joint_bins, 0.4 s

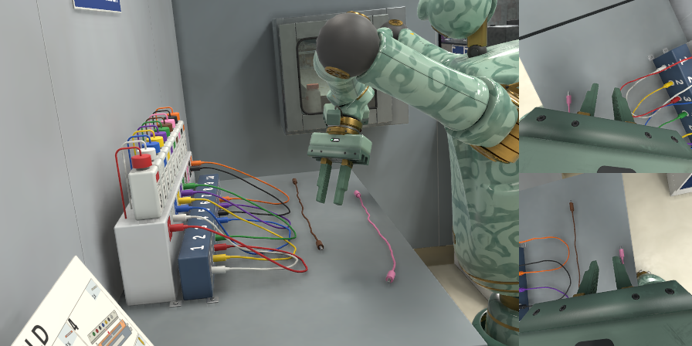R joints 141 48 -123 133 -130 118 -73, 424 -292 168, 19 -45 -87, -94 -34 -2, 26. L joints 139 31 -116 133 -118 116 -57, 396 209 172, 19 46 -87, 93 -36 1, 26. Torso joints 235. Base. Camera 246 1250 504, 25 -93 -25, -97 -24 -9

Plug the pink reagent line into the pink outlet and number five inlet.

138 141 115 127 126 144 132 61 123 123 136 132 137 136 151 61 128 128 128 128
